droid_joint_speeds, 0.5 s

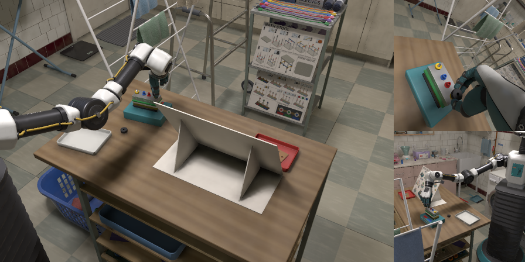R joints 59 34 46 42 -79 -39, 615 -505 127, 0 0 -100, 96 29 0, 19, tips 15 29 124, 23 64 124, 6 63 124, -9 40 63, -21 39 58. Torso joints 360. Base. Camera -612 -787 993, 76 7 -65, 9 -100 -1

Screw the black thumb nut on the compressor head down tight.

[-0.35, -0.11, 0.56, -0.66, 0.10, 1.30, 0.96, 0.000, 0.000, 0.000, 0.000, 0.000, 0.000, 0.000, 0.000, 0.000, -0.002, 0.000, -0.010, 0.000, 0.000, -0.008, 0.000, 0.000, 0.000, 0.000]
